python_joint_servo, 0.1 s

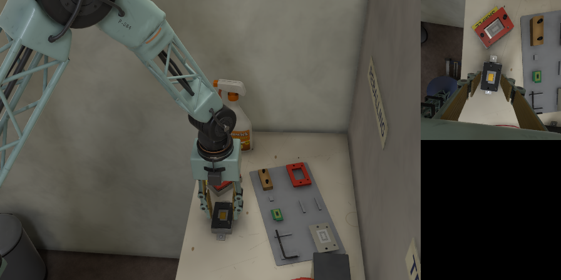R joints -48 42 114 0 24 135, 504 518 48, 0 0 -100, 100 4 0, 62. Torso joints 164. Camera 691 -274 1059, -18 72 -67, 98 16 -9
arm.servo_j([-0.829, 0.729, 1.986, 0.006, 0.426, 2.360])
arm.gripper.move(0.062)
torso.move(0.164)

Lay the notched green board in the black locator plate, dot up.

arm.servo_j([-0.828, 0.714, 1.980, 0.005, 0.447, 2.359])
